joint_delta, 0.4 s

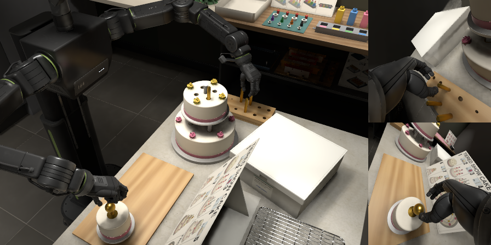R joints 119 77 -123 92 123 -58 -48, 501 -382 1058, 0 0 -100, 61 79 -1, 44, tips 13 11 104, 20 67 105, 5 68 105, -8 34 56, -18 32 50. L joints 103 49 -114 73 104 -42 -2, 655 292 1037, 0 0 -100, -92 39 0, 26, tips 12 -20 104, 20 -59 106, 6 -59 106, -8 -34 55, -18 -33 50. Torso joints 769. Base. Camera 949 -733 1811, -37 64 -67, 88 48 -2

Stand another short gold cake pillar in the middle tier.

Rt500500500m500500500r500500500l500500500 L499495477494514522491499t500500500i500500500m500500500r500500500l500500500 B500500500
